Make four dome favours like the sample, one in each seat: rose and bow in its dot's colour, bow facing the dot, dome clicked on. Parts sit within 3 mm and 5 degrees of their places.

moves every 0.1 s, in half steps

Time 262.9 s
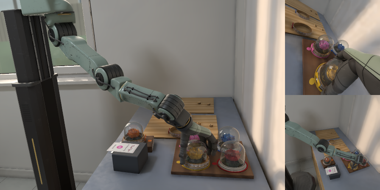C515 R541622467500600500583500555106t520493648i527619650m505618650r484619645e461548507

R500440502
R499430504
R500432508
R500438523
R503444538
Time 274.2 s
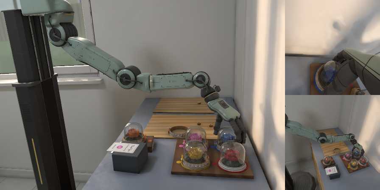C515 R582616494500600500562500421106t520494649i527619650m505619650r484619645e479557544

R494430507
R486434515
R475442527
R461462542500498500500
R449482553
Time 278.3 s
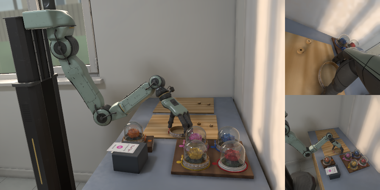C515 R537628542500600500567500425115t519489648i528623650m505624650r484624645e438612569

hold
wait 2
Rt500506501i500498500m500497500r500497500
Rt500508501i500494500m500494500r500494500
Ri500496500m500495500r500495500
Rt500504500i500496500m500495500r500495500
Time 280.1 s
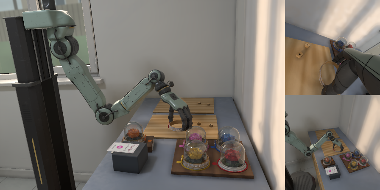C515 R537618542501600500567499425098t520499649i527615650m506616650r484610645e441610569

R500426498
R504428493
R511432480t500502500
R518442463
R527458443i500499500m500499500
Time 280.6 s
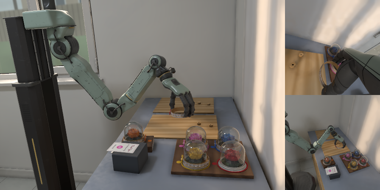C515 R539601538500600500567500425097t520499649i527615650m506616650r484610645e454603566

R536474424
R541488411
R543496404
R545500404
R545500402
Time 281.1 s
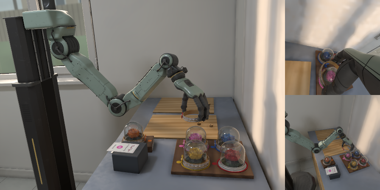C515 R551598511499600501567501425097t520499649i527615650m506615650r484610645e463594553

R545500402
R545502402
R545502404499498498500i500498500m500498500r500499500
R545500404
R544500406
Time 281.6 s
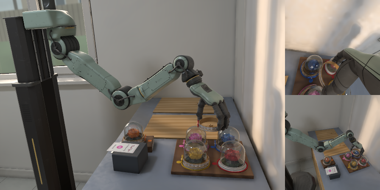C515 R564598484499600501567501426096t520499649i527614650m506614650r484609645e471580538

R543502410
R539502419
R536500424
R530512437
R525528449
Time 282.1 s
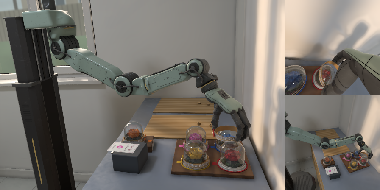C515 R573600463499600501567501426096t520499649i527613650m506614650r484609645e477562526

R517538467
R508536485
R504526499
hold
R501502502
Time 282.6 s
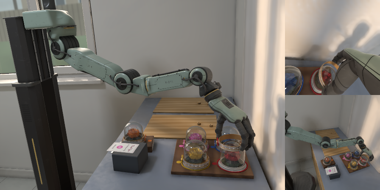C515 R575606460500600500567500426095t520499649i527613650m506614650r484609645e478558524

hold
R500502500
R500508502
R501518504
R501528504
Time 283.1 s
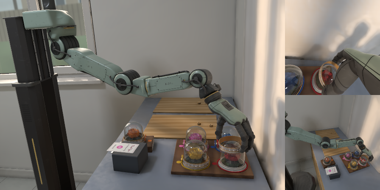C515 R575609460500600500567500426095t520499649i527613650m506614650r484609645e478559524

R499538504
R500542502
R500540500
R500538500
R500534500r500499500
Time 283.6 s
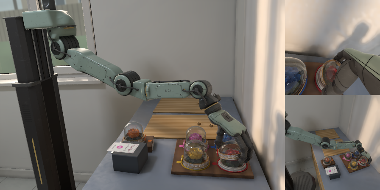C515 R575620461500600500567500426095t520500649i527614650m506614650r484609645e478560525

R500526500
R500520500
R500516500
R500516500
R500512500
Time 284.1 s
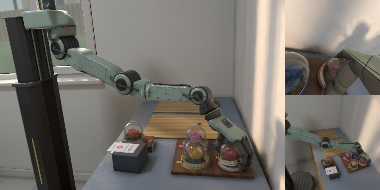C515 R575625461500600500567500426095t520499649i527614650m506614650r484608645e478559525

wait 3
Rt500501500i500499500
Rt500499500i500501500
Rm500501500r500501500
Rt500499500i500501500
Rt500499500i500501500m500502500r500502500
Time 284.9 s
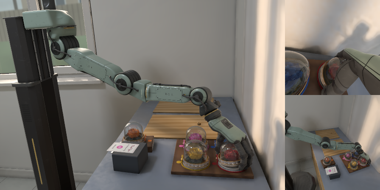C515 R575625461500600500567500426098t520498648i527615649m506614650r484609645e478559525

Rt500498500i500502500m500503500r500503500
Rt500494500i500505500m500506500r500507500
Rr500510500
Rt500497500m500502500
hold
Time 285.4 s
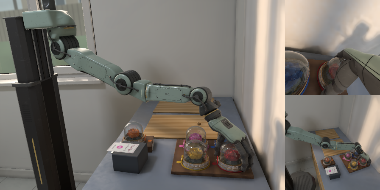C515 R575625461500600500567500426109t520492648i527620649m506620650r484618646e478559525

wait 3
Rt500502500i500498500m500499500r500499500
hold
R500496500t500501500
R500484500
R498468500
R498450500
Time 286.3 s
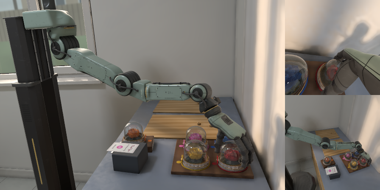C515 R575620461500600500567500426106t520494648i527618649m506619650r484619645e478560525

R494438500
R485436500
R478442498500496502500
R474450498500484502500
R468456498502472500500
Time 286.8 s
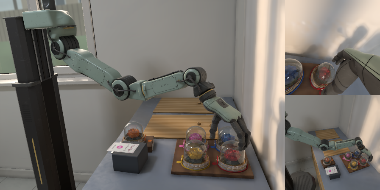C515 R570604461500600499573499432106t520494648i527618649m506619650r484619645e475565524

R457458497502468500500
R447454497502468500500
R443454498502466500500
R445454496502466500500
R448458495501470502500
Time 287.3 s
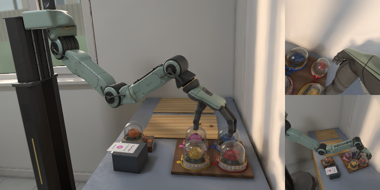C515 R557593460501600500589499455106t520494648i527618649m506619650r484619645e466571519

R456464495501474502500
R469474498502480500500
R480484499502488500500
hold
R498498500
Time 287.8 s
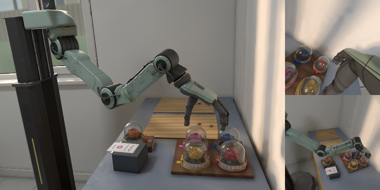C515 R549587459500600500595500469106t520494648i527618649m506619650r484619645e463571515

R500498500500500500500
hold
R500500500
hold
hold
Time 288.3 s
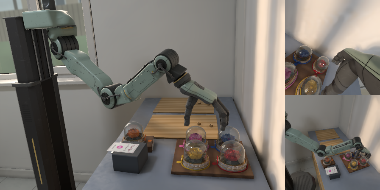C515 R549587459500600500595500469106t520494648i527618649m506619650r484619645e463571515

hold
hold
hold
hold
hold
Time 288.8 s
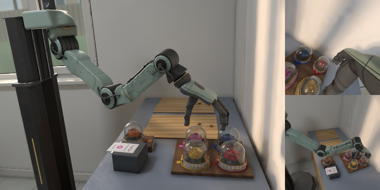C515 R549587459500600500595500469106t520494648i527618649m506619650r484619645e463571515

done
